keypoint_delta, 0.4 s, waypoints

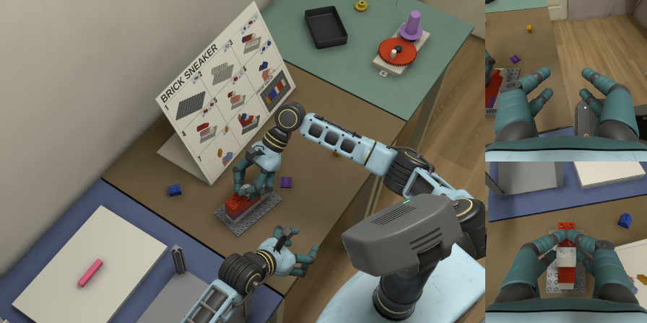R -21 1344 820, -51 71 -49, -69 0 72, 0, tips 19 -6 130, 19 7 130, -19 22 131, -19 -22 131. L 106 1296 638, 60 57 56, 68 0 -73, 44, tips 19 30 131, 19 -30 131, -19 -29 131, -19 30 131. Base. Camera 1446, -2 83 56, 100 2 0

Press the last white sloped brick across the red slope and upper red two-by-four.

R499501498498501502499501502t500502499i500496498m500495499r500504499 L500500500503500497497500503t500500500i500499500m500500500r500500500 B500500500
